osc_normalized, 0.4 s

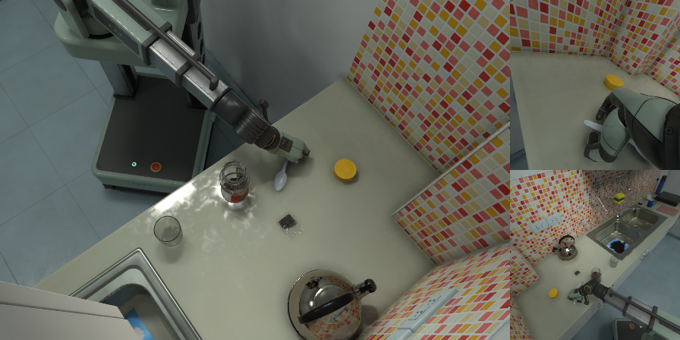R 312 595 857, -21 4 -98, 19 98 0, 14, tips 17 26 106, 17 67 108, 6 43 74, -10 40 66. Camera 838 521 2004, -36 -2 -93, -13 99 3

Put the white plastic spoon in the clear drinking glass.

[0.000, 0.000, 0.000, 0.000, 0.000, 0.000, 0.86, 0.000, 0.027, 0.002, 0.003, -0.032, 0.000, 0.000, 0.000, 0.000, 0.000, 0.000, 0.000]
